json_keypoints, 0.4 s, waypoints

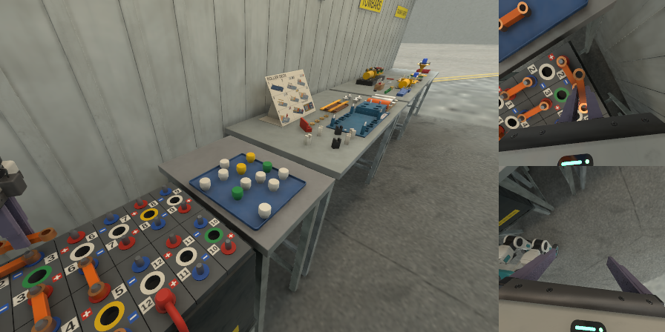R 302 -527 208, 0 0 -100, 0 -100 0, 128. L 514 455 80, -3 10 -99, 95 32 0, 17. Base. Camera 159 -11 464, 83 -11 -54, -13 -99 0
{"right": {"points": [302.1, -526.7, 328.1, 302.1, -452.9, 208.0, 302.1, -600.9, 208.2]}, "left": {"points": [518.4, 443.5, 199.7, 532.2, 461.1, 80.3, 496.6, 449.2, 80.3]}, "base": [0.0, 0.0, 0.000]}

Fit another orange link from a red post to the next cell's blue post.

{"right": {"points": [302.0, -527.0, 328.2, 301.9, -453.0, 208.2, 302.0, -601.0, 208.2]}, "left": {"points": [571.2, 370.3, 200.5, 572.3, 386.0, 81.1, 555.8, 374.7, 81.2]}}
